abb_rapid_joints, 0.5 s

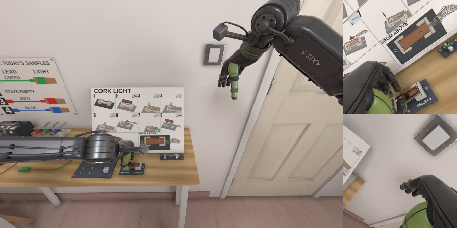R joints 111 38 -70 83 -104 98 -138, 549 -203 1109, 0 0 -100, 100 0 0, 96, tips 15 -12 123, 21 106 124, 4 106 125, -13 107 122, -28 104 102. L joints 107 47 -112 125 55 -70 88, 463 153 838, 2 -2 -100, -100 -1 -2, 4, tips 18 -33 106, 18 -61 108, 6 -43 74, -10 -41 66, -21 -39 60. Torso joints 283. Base. Camera 112 -1 1275, 86 -2 -52, -2 -100 0
T_ROB_R: MoveAbsJ [110.7,38.1,-70.2,83.5,-103.8,97.9,-137.8], vmax, fine, tool0;
T_ROB_R: g_MoveTo 96.0;
T_ROB_R: Set_thumb [15.0,-12.0,123.1];
T_ROB_R: Set_index [21.1,105.6,124.2];
T_ROB_R: Set_middle [4.0,106.3,125.3];
T_ROB_R: Set_ring [-12.5,106.7,121.6];
T_ROB_R: Set_little [-28.1,104.4,102.2];
T_ROB_L: MoveAbsJ [106.8,47.4,-111.6,125.3,54.5,-69.6,88.2], vmax, fine, tool0;
T_ROB_L: g_MoveTo 4.4;
T_ROB_L: Set_thumb [17.7,-32.8,106.4];
T_ROB_L: Set_index [18.3,-61.1,107.9];
T_ROB_L: Set_middle [6.0,-43.2,73.8];
T_ROB_L: Set_ring [-9.6,-40.6,65.9];
T_ROB_L: Set_little [-20.9,-38.8,59.9];
Set_torso [282.9];
Set_base [0.0,0.0,0.0];

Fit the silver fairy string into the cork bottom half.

T_ROB_R: MoveAbsJ [110.6,38.2,-70.2,83.7,-103.9,97.8,-137.6], vmax, fine, tool0;
T_ROB_R: Set_thumb [14.9,-12.0,123.1];
T_ROB_L: MoveAbsJ [103.8,27.6,-108.7,115.0,46.5,-74.5,99.5], vmax, fine, tool0;
T_ROB_L: g_MoveTo 4.5;
T_ROB_L: Set_index [18.0,-61.8,108.0];
T_ROB_L: Set_middle [6.0,-43.3,74.0];
T_ROB_L: Set_ring [-9.7,-40.7,65.2];
T_ROB_L: Set_little [-20.7,-38.7,59.9];
Set_torso [283.9];
